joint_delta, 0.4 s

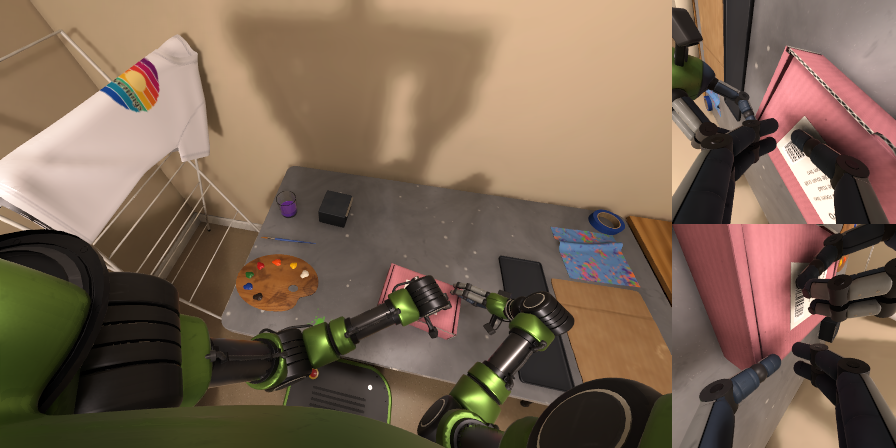R joints 38 -6 107 18 -93 -107, 434 -308 857, 40 72 -56, 2 60 80, 12, tips 0 -12 144, 12 17 147, -12 17 146. L joints -57 10 94 -3 -97 -10, 379 -242 859, 34 -63 -70, -23 66 -71, 14, tips 0 16 146, 12 -15 146, -12 -15 146. Torso joints 642. Base. Camera 95 16 1636, 55 11 -83, 21 -98 0

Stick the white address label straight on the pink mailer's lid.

R499503478506512497539t500461505i500500500m500500500 L567430578509487434518t500518504i500499500m500500500 T498 B500500500
